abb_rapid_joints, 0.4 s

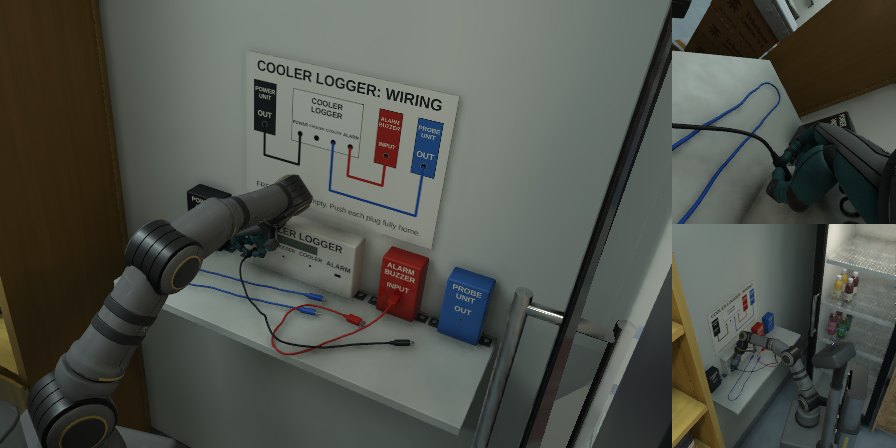R joints 41 31 23 72 28 75 -112, 536 -106 45, 24 -5 -97, 18 98 0, 2, tips 15 28 91, 15 47 92, 6 38 53. Torso joints 448. Base. Camera -459 -454 746, 85 15 -51, 21 -97 7
MoveAbsJ [41.0,31.3,22.9,71.9,28.1,75.5,-112.3], vmax, fine, tool0;
g_MoveTo 2.5;
Set_thumb [15.0,27.8,90.9];
Set_index [15.4,47.5,91.5];
Set_middle [5.5,38.3,52.7];
Set_torso [447.7];
Set_base [0.0,0.0,0.0];

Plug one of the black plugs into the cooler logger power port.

MoveAbsJ [40.6,32.2,22.7,70.5,27.8,75.8,-111.9], vmax, fine, tool0;
g_MoveTo 0.0;
Set_thumb [15.6,32.6,89.2];
Set_index [16.4,42.3,88.5];
Set_base [0.1,0.0,0.0];
